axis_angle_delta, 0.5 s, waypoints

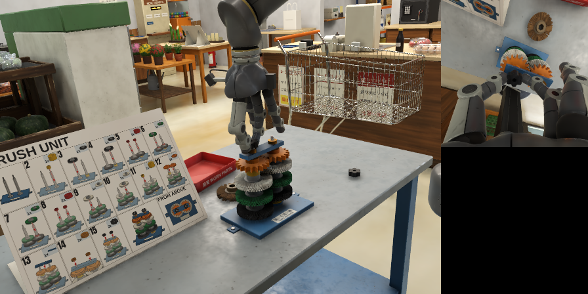R 480 326 1004, 0 0 -100, 50 -86 0, 26, tips 0 -26 176, 30 97 176, 0 23 178, -30 105 172. Base. Camera -225 771 1306, 83 -43 -35, -49 -87 -9

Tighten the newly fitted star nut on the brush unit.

position: -0.1 0.0 0.0; rotation: 0.00 0.00 -1.00 61.9; gripper: 1.1; thumb: 0.0 1.4 -0.5; index: 0.0 0.0 0.0; middle: 0.0 -2.2 -0.9; ring: 0.0 0.3 -0.2
base: 0.0 0.0 0.0
